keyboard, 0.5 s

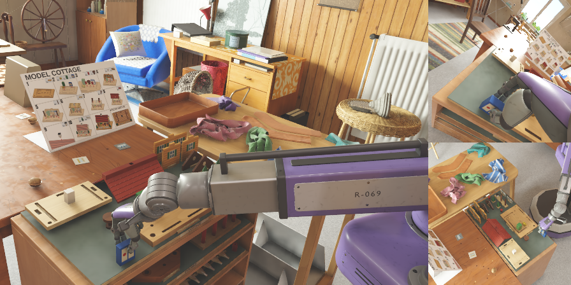R -150 626 694, 0 100 0, -72 0 69, 25, tips 15 27 122, 24 66 123, 6 67 123, -8 32 78, -18 33 70. Base. Camera 692, 5 43 90, 99 -10 0

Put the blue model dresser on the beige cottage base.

> f1 x9 thumb 0 6 1 index 0 -2 1 middle 0 -2 1
